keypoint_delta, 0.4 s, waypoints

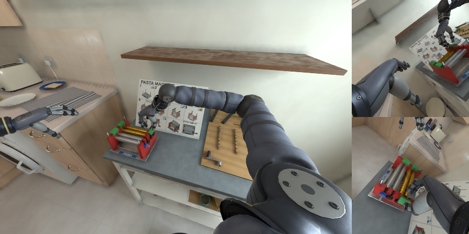R -131 407 427, 0 100 -1, -94 1 35, 28, tips 15 25 125, 23 68 126, 6 70 125, -10 42 57, -22 41 51. L -476 348 382, 35 82 45, -50 57 -65, 96, tips 15 12 123, 21 -106 124, 4 -106 125, -13 -107 122, -28 -104 102. Base. Head -33 39. Camera 541, 0 63 78, 100 0 0

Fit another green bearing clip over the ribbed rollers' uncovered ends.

R579457491564480473555505533t500489500i500511500m500509500r500498509l500499506 L500499500 B500500500 E501500
